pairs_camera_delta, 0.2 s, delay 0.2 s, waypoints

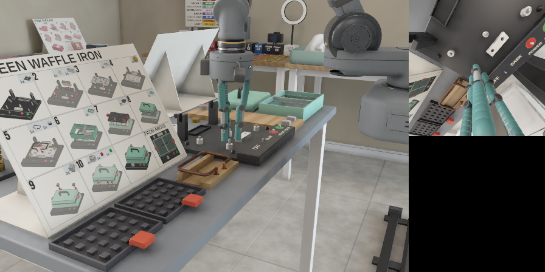R 62 -5 999, 0 95 31, 63 -24 74, 24. Base. Camera 355, 0 -95 -31

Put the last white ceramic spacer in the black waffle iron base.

position x=-1 y=-78 z=+29 rotation rx=-0.2 ry=-0.5 rz=-0.2 grip=+8 | base forward=+0 left=+0 turn_left=+0.0
